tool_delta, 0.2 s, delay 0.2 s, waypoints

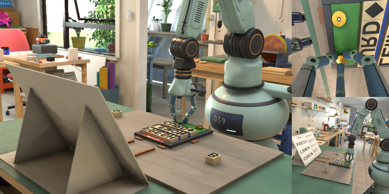R 130 370 1229, -1 100 0, -98 -1 -19, 17, tips 0 -15 146, 17 6 146, -14 9 146. Base. Camera 412, 0 23 97, 100 -2 0

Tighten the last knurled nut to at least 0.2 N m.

R501501502500501531485t500522487i467496481m526481480 B499500500
